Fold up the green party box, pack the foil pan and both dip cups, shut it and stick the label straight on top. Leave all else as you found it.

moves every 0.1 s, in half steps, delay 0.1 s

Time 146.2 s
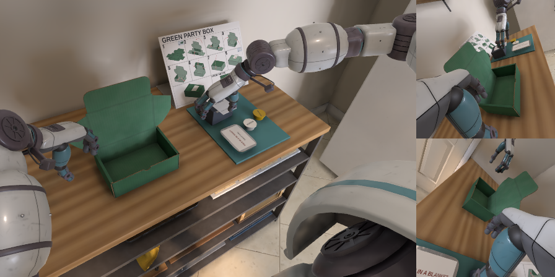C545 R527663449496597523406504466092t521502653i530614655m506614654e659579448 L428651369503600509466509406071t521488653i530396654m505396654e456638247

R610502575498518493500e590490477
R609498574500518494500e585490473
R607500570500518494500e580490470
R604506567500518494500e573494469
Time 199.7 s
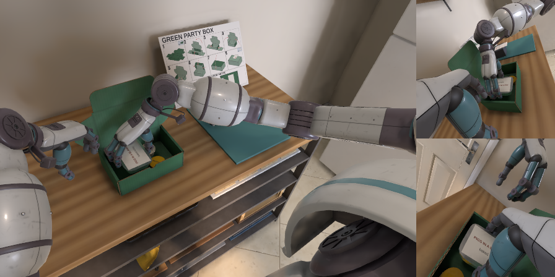C545 R455680401491600502419494441086t522506654i530612655m506611655e590640415 L428650370503600508467509406071t521488653i530396654m505396654e455638247

R500540500
R500532500
R500520500
R500512500
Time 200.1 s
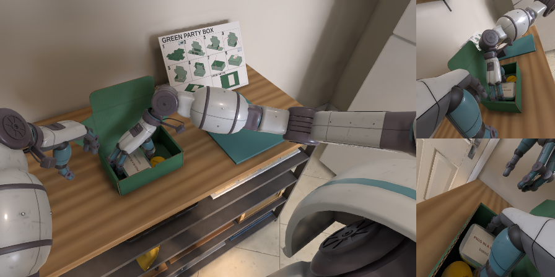C545 R455689401491600502419494441086t522506654i530612655m506611655e590643413 L428650370503600508467509406071t521488653i530396654m505396654e455638247

R499504499
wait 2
R500502500
Rt500503500i500498500m500499500
Rt500499500i500499500m500499500
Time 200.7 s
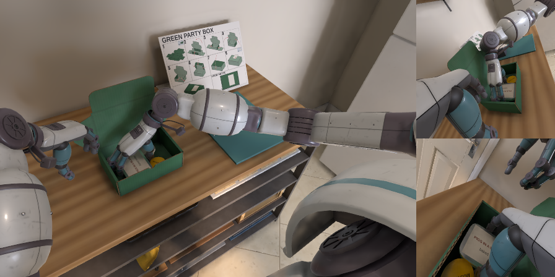C545 R455691401491600502419494441086t522506654i530612655m506611655e590644412 L428650370503600508467509406071t521488653i530396654m505396654e455638247

Ri500501500m500501500
R500500500
Rt501500500i500501500m500502500
Rt500499500i500501500
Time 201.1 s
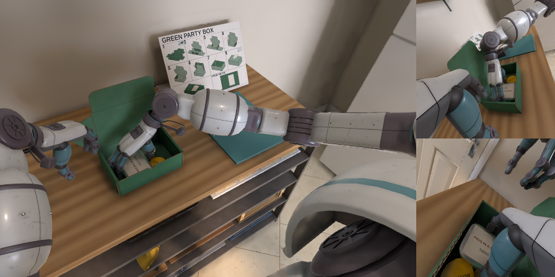C545 R455691401491600502419494442089t522504654i530614655m506612655e590644412 L428650370503600508467509406071t521488653i530396654m505396654e455638247

Rt500495500i500505500m500506500
Rt500490500i500509500m500511500
Rt500492500m500511499
Ri500503500m500508499
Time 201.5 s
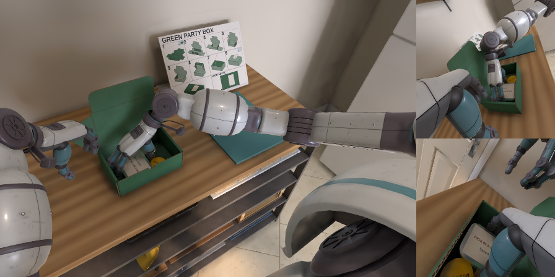C545 R455691401491600502419494441101t522498654i530620655m506618655e590644412 L428650370503600508467509406071t521488653i530396654m505396654e455638247

Ri500499500m500505499
Ri500498500
R500498500m501502499
Rm501501499
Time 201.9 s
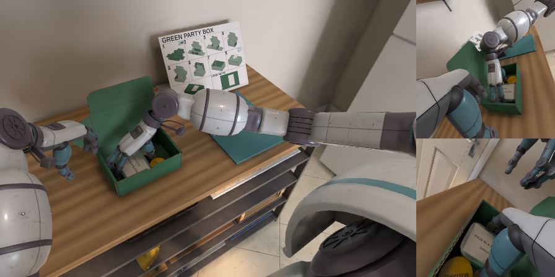C545 R455691401491600502419494441109t522494654i530622655m506625654e590644412 L428650370503600508467509406071t521488653i530396654m505396654e455638247

R500496500m501500500
Rm500499500
R500494500
R501492501m499499500
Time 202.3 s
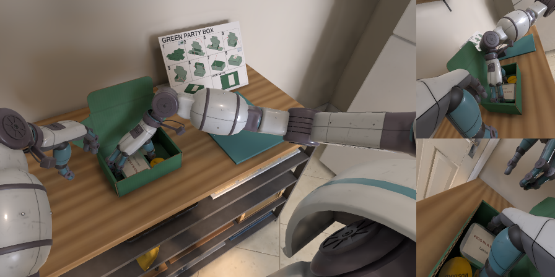C545 R455690401491600502419494441109t522494654i530622655m506624654e590644412 L428650370503600508467509406071t521488653i530396654m505396654e455638247

R501482501m500498501
R501472501
R503454500
R506436500m500499500
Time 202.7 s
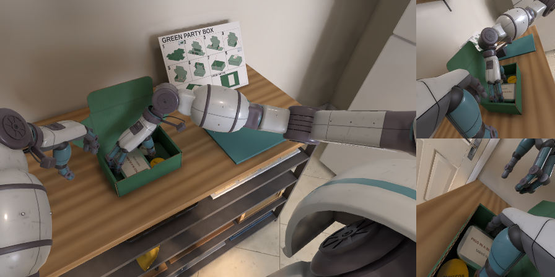C545 R456686402491600502419494441108t522494654i530622655m506622655e590643413 L428650370503600508467509406071t521488653i530396654m505396654e455638247

R504442501
R501472501
R500496500
hold
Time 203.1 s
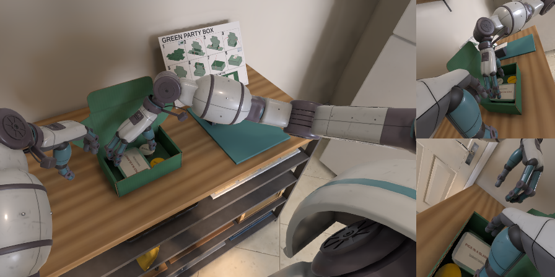C545 R456676402491600502419494441108t522494654i530622655m506622655e590639416 L428650370503600508467509406071t521488653i530396654m505396654e455638247

hold
hold
R506462500499502501500m500499500
R514426502497508506500t500504500i500497500m500495500 L501496501
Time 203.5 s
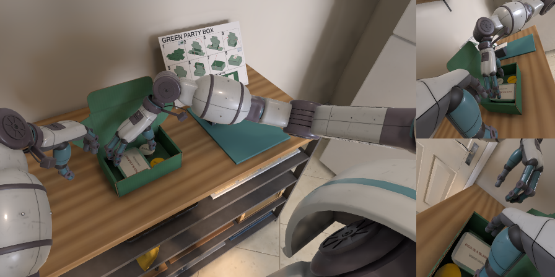C545 R456676402491600502419494442107t522494654i530622655m506621655e590639416 L428650370503600508467509406071t521488653i530396654m505396654e455638247

R542410517496516510500t500507500i500493500m500492500e555490535 L510476507507500501500
R575418531495520514500t500510500i500491500m500490500 L522460512514502500500
R591414541495522517500t500510500i500491500m500489500 L529450516517502499500
R589412542495524517500t499509500i500491500m500495500 L529446519517502499500
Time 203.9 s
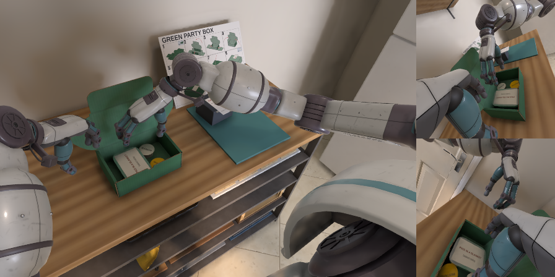C545 R467657406482598501413485452089t522503654i530613655m506612655e602638423 L431645372503599515466515407071t521488653i530396654m505396654e456639247

R566414537493530516500t499502500i500493500m500495500 L525446529515496498500
R539418534493538513500t500502500i500498500 L520444540513490498500
R507418531492548509500i500498500 L518440557510484498500
R487416529492554506500 L518436572508478497500
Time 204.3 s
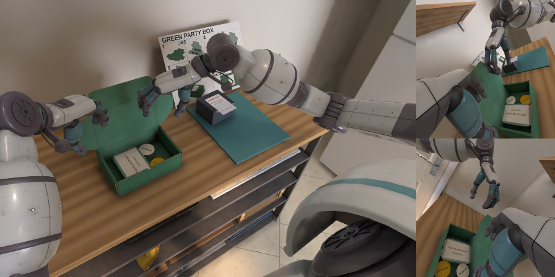C545 R479637414472596503407473476077t521509654i530606655m506605655e619639427 L436632380503597526471525408071t521488653i530396654m505396654e456640250

R478416529492556506500t500502500 L517434579508476497500
R474420528493554507500t500499500i500501500 L514438576508476497500
R461444530493546504500t500502500i500499500m500498500 L505456571504472496500e497502571
R454472528494536500500t500499500i500501500m500499500 L492476561501472496500
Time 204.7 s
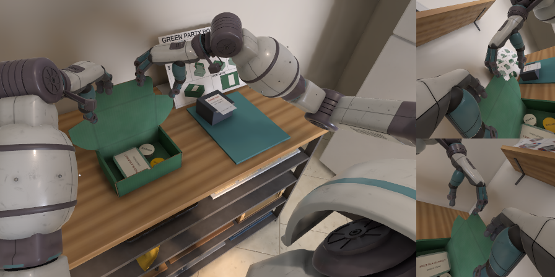C545 R474619421470595508406469516075t522510654i530605655m506605655e612637427 L439618397500595531488531406071t521488653i530396654m505396654e453639264

R467492521499520499500t500498500i500502500 L490492537500482497500
Rt500502500i500499500m500499500
R499502499t500507499i500496499m500498499
Ri500495499
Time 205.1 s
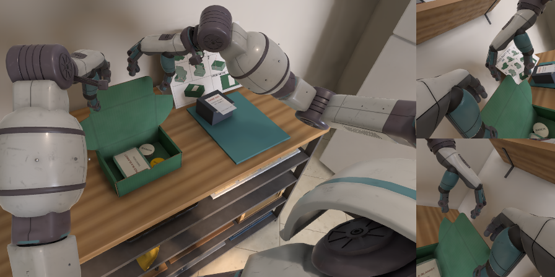C545 R468618425472595510409470529074t522510654i530605655m506604655e603635426 L438617404499595530499530405071t521488653i530396654m505396654e453639273

Rt500499500i500501500m499501500
Rt500497500i500502500
R497504503i500502500
Rt500499500i500501500m500501500 L497502500
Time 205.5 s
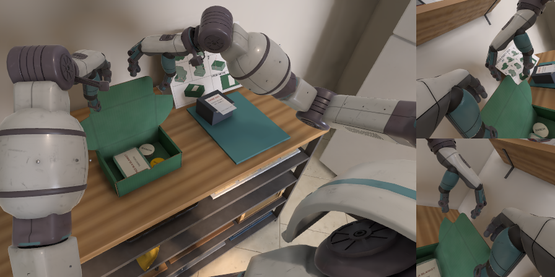C545 R468618424471595511409469528071t522512653i530603655m505604654e603635426 L438616403499595531499531405071t521488653i530396654m505396654e453639273

hold
L500500500
R500500500
hold
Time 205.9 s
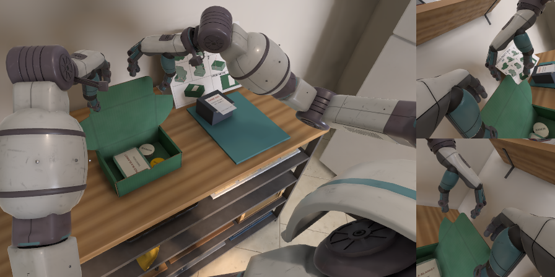C545 R468618424471595511409469528073t521512653i530604655m505604654e603635426 L438616403499595531499531405071t521488653i530396654m505396654e453639273

R500510500 L501508499
R501524496 L504524496
R504532493 L505530491500498500500
R507524490501500501500 L508524488
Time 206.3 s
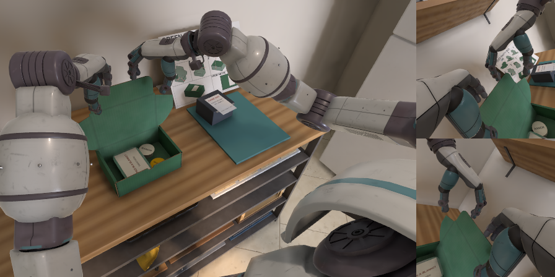C545 R468621424472595510409470528073t521512653i530604655m505604654e604636425 L438620403499595531499531405071t521488653i530396654m505396654e454640272

R511516485503500503500 L511516485503500503500
R512522481503500503500 L514520483504500504500m501500500
R515528478504500501500 L515524478504500504500
R516532477507498501500i501497500m501498500 L518528475506500503500
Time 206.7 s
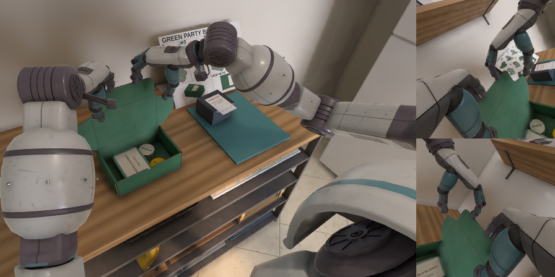C545 R471623420467594513410465528074t521512653i529606654m505606654e608640423 L441622399496594534500534406073t521488653i530396654m505394654e456643266

R515538475509498503500 L519532477507502504500m501503501
R513540477509500503500i501495501 L518534478507502507500
R509532484507500498500m500497501 L512526484504500507500m501504502
R501512496504500498500m500497501 L505508494
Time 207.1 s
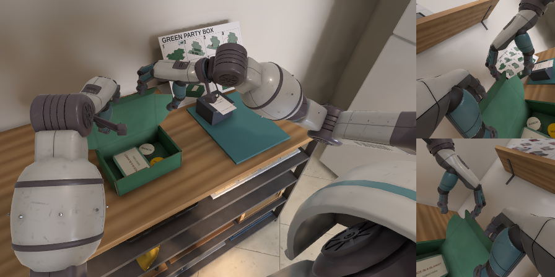C545 R475629415462590520412458524073t521512653i530604655m506605654e615647420 L445628393492591541497541409072t521488653i530397654m506395654e462649255

Ri500499500
R499504501i500501499 L499504501499502499500m500502500
Ri499502499
R499504501m500498500
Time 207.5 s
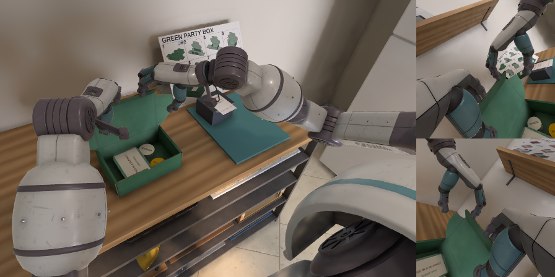C545 R475629414462590521412458523072t521512653i530602655m506604655e615648420 L445627393491590542497542409072t521488653i530396654m506396655e463649253

R504514496506498500500i500502500 L503512494500504503500m499501499
R514530485517492505500 L511524483505510510500
R519544480524486506500i500503501 L513538477506514514500i501499501e524514454
R516550485526482505500 L508542480503518514500e518508460
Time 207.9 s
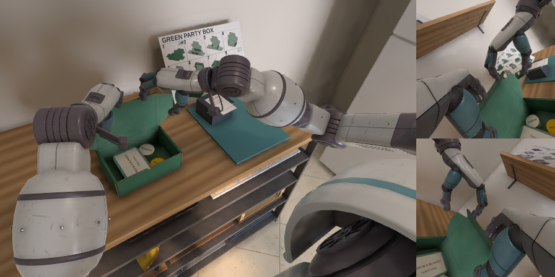C545 R477632412459587527413454516072t521512653i530602654m506604655e619649419 L447631391489589544490543410071t521488653i530396654m505397654e464650249

R511554497524480503500 L500546489499520513500
R504560507521480501500 L491552497498522511500
R498564514520482499500i499503500 L486552503496524510500
R492560517520484499500i499502499m501499499 L482544508493524510500i499500499m501500500
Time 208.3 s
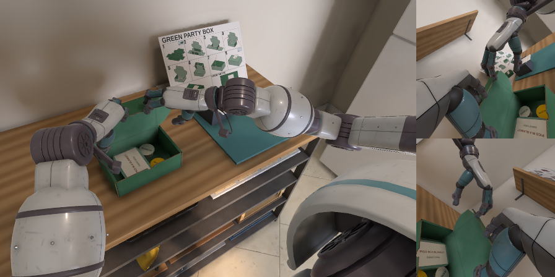C545 R479643412452580536413450495072t521512653i530604655m506604655e631651419 L447640389487587547472542414072t521488653i531395655m505397654e466650243

R491556522518486498500 L481536512493522510500m501499500
R488550524514488497500 L482534513493522507500m500499500
R502524513504490496500i501499500 L490520499494518503500
R529484486490492493500m500501501 L503490470496512499500
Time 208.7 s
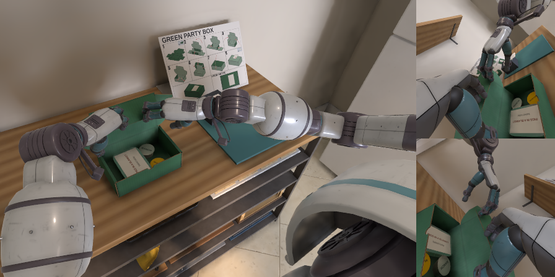C545 R477653416449576540414452481073t521512653i529606654m506603654e636650420 L443648391489589545455536418072t521488653i530395654m506396654e463647245

R542442476480494487500e514444546 L507458457497510497500
R535412483474498481500e491420560 L497428465499510499500
R514404508472500477500e465410561 L480416492497512500500
R490410540474502475500 L458420521496512502500
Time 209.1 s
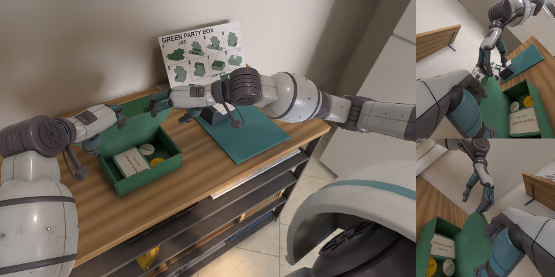C545 R485640412455585527411458484073t522512653i530605654m506604654e638639429 L443637383493589544449535422072t521488653i530395654m506396654e459642242

R477428557478494477500 L449438540494514503500
R472448562484478479500 L449456543496520504500
R478470559489462482500 L456476538499528507500
R481488553495448485500 L463494531500534508500
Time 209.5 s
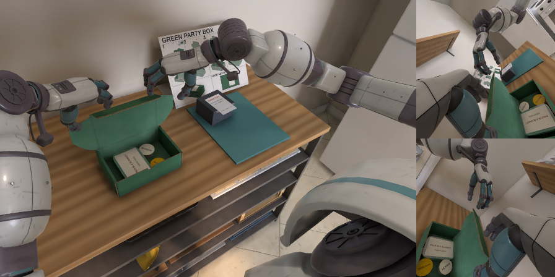C545 R481627423469594511406472480073t521512653i530605654m506604654e629621439 L433625391497591542437531429072t521488653i530395654m506396654e450634257

R479500552495440487500 L467504529500538508500
R478506550494438489500 L466508528502540507500
R476510543489440498500 L468512528504540498500
R477514531480444506500 L475514526508540486500
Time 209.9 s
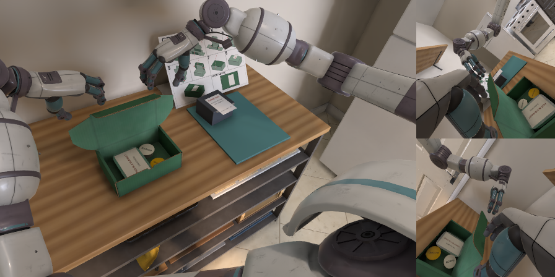C545 R477626434475597495422477442073t521512653i530605654m506604654e617611441 L426626397505590544418528451072t521488653i530395654m506396654e447629274

R480518525473448511500 L482512522509540476500
R480518522472450512500 L485510522509540476500
R481522518475454512500 L488514519508536477500
R488534510481464509500 L492528512506528481500e501468561
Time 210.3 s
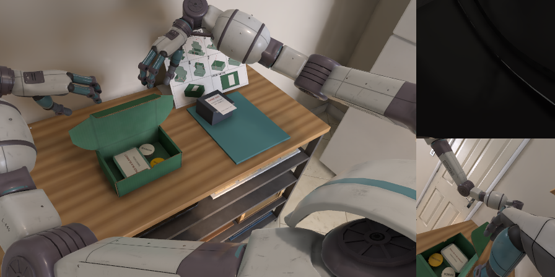C545 R472629438473590467452458423073t521512653i530605654m506604654e597612436 L424628402534583545413546480072t521488653i530395654m506396654e447625294

R494534503487478505500 L493534504502518489500e495472531
R499522499496490499500 L494518497500508494500e496484513
hold
R504500498501500499500
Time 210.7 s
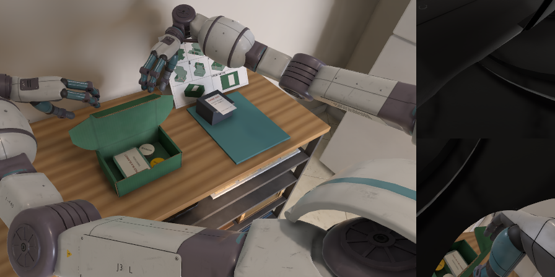C545 R471634439476586455465449421073t521512653i530605654m506604654e583610430 L423633403546578542416554492072t521488653i530395654m506396654e447620303

L503502500
hold
R497504500 L499504501
R498516496507506498500 L503514500497494506500
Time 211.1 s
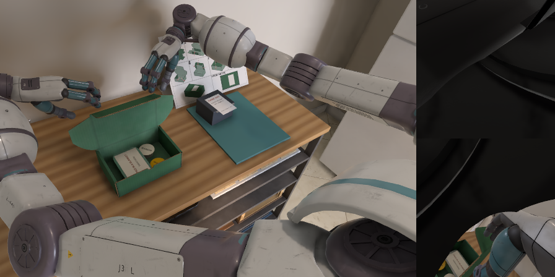C545 R472634439476586456465450421073t521512653i530605654m506604654e583610430 L423633403545579542416553492072t521488653i530395654m506396654e447620303

R500532492511512497500 L508530497498490511500
R504534493508514497500 L510532495499488510500
R503522497504514498500 L507522498500486506500
R500518500501516499500 L500516500499484501500
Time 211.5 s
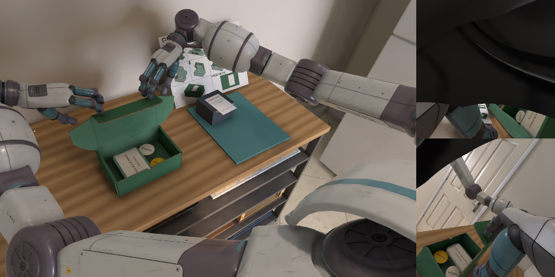C545 R471640438475589463458455421073t521512653i530605654m506604654e588614431 L424638403537582544413547484072t521488653i530395654m506396654e448624298

R497520500498516496500i499498500 L500516500497484497500
R498516496498520493500 L504512498496480499500
R501516490498526490500m499499500 L510508495490476502500
R505516486498532487500i500498501e558524511 L514506491490468502500i500501500
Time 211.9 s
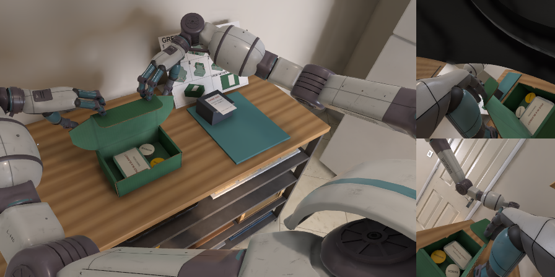C545 R471641437472590465446456429074t521512653i530605654m506607654e595618432 L425641403530584546416546471073t521488653i529394654m506396654e448629290

R505514483497538483500m499496501e563520512 L517504491490460502500
R504514484492538485500i500499500m500499501e557520509 L517504488494458500500i501502501
R501518484485534486500t502504500i500497500 L517506491500460494500i501502501
R500516486480530489500t502508500i499493500m500500499 L515506492504460493500t502499500
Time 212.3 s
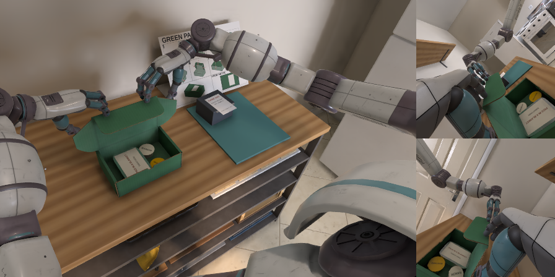C545 R473642434472590467426458448075t519511653i531606655m506606655e607623434 L428641400517587547428544446074t519490653i530395655m506396654e450634274

R497516486478530491500m500499500 L518506495503460494500t503498500i500503500
R494516483480528492500 L523508499503462494500t503496500i499502500m500501500e516516430
R491518481481526494500t503507500m500499500 L524510501504466493500t503491500i499505500m500502500
R487518479486526498500t503505500i499495500 L526510505504470493500t503487500i500507500m500503500
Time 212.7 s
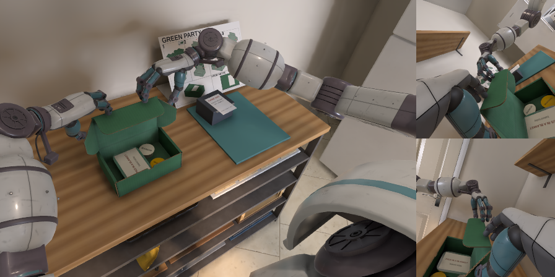C545 R473643431468585459416455471071t519514653i531604655m506605654e615628433 L432641399507585552449548429073t519489653i530396655m506397654e453638259

R482518478492526500500t503503500 L526510508504476493500t503491500i500505500m500503500
R479516475497520500500t503501500i498496500m500501500 L526510513504482496500i500504500m500503500
R477514478500512500500t503499500i498498499 L525510518503488497500t502497500m500503500
R481514485500506500500e500500500 L517508514t502499500
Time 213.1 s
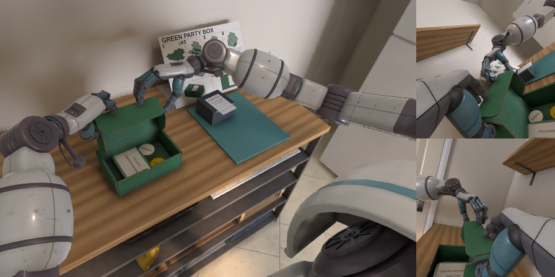C545 R470643426460582459414451487068t519515653i531603655m506605654e620633431 L437642400502583556463553424061t520482653i529400655m506400654e457641250

Rt502500500i499499500e500496503 Lt502500500i501500500m500501500
Rt501500500 L500508506t502501500
Lm500499500
hold
Ri499497500 Lt502500500
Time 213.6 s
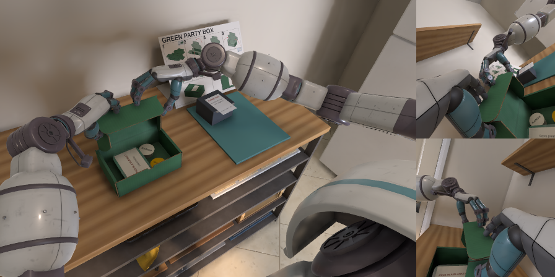C545 R469644425458581460414450488072t520513653i531605654m505606654e620634431 L438642402502582557464554424063t520484653i530399655m506401654e457642250

hold
Rt501500500
hold
Rm500501500 Lt501500500
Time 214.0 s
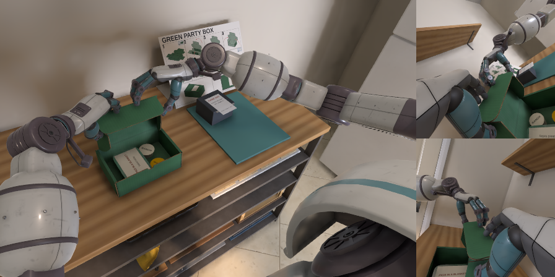C545 R468644425458582460414450488072t521513653i531605654m505606654e620634431 L438642402502582557464554424064t520484653i530399655m506401654e457642250

hold
hold
Li499500500
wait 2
Li500501500
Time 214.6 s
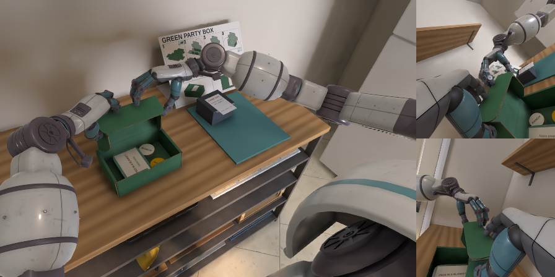C545 R468644425458582460414450488073t521513653i531605654m505607654e620634431 L438642402502582557464553424065t520485653i529399655m506401654e457642250

R503516491499490499500 L504514493501508499500
R516526477496474504500 L516526474508522497500
R521534465493462507500 L523536464511532497500
R520538464494460503500t500503500i499495500m501499500 L521538465510534498500
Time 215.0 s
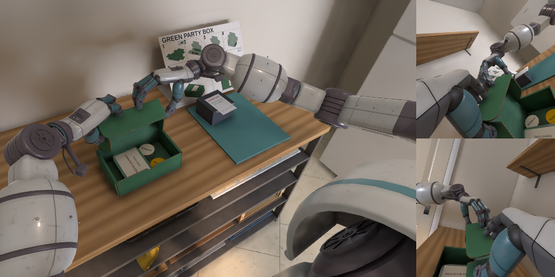C545 R471646421461579453418447479075t522512653i531606654m505607654e619636429 L441644398509579560457558430066t520485653i529398654m506400654e459644249

R516540465499460499500t500507500i499493500m501497500 L519540471503536500500
R515542470501460496500 L516542474499536501500
R516544471504462493500 L512544478496536504500
R518544475508464491500 L509542478492536506500
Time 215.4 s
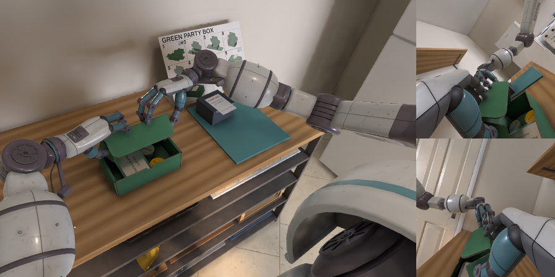C545 R476652414473578443428445458071t522514653i531604654m505607653e613639425 L446651390524577559440560447067t521487653i530398654m506400654e463649250

R519536482512468490500t499504500 L502532480489534509500
R521528492517472488500t499502500i498497500m501498501 L498526482488530513500
R518520498514480491500t499501500 L495518485491522513500
R508510500508490494500i499498500e489480509 L498508493493512507500t500501500i500498500m500496500
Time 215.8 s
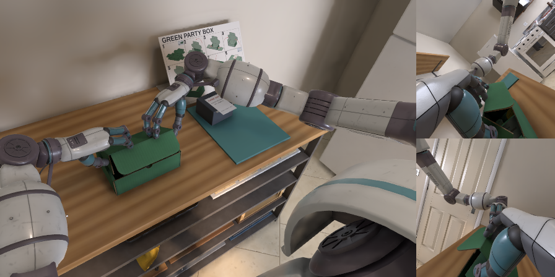C545 R481659411490584446436453439070t522515653i530602654m505607654e606636426 L447658385531582548425552459065t521486653i530399655m506401654e459646256

Rt500498500i500501500 Lt500501500i500499500m500498500
Rt500496500i500502500m501497500 L500500500t500503500i500497500m500496500
Rt500497500m501497500
hold
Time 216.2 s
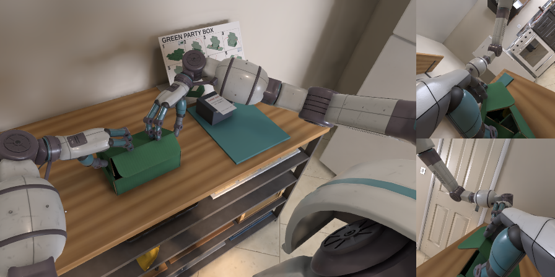C545 R482660411493585448437456436072t521513653i530603655m506606655e605634427 L447658384531584545423550460070t521487653i530397655m506397654e458644257

Rm500497499
Rm500497499 L501502499
hold
Rm500498500
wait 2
R499502501499502499500 L497482494489480515500e484472458
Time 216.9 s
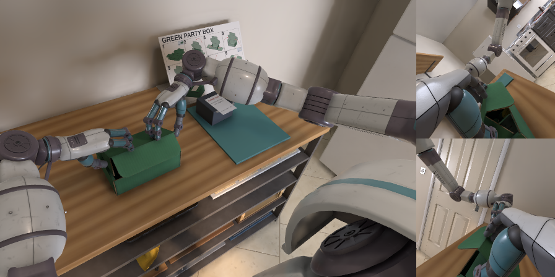C545 R482660411493585448437456436072t521512653i530604655m506604654e605634427 L447658384531584545423550460071t521488653i530396655m506396654e458644257

R494502503 L494464489478460523500
R496500502500502500500m500499501 L505458488478446515500
L518470495482440499500
Rm500501500 L523476499484436491500
